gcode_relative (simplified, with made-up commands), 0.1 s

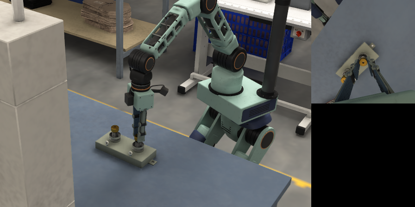R 563 128 100, 1 0 -100, 19 98 0, 28. Base. Camera 1388 1325 1068, -52 -69 -50, -81 58 3

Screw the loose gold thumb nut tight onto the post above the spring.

G91 G1 X0.1 Y0.6 Z-0.1 A0.1 B0.3 C-12.0 S17.4
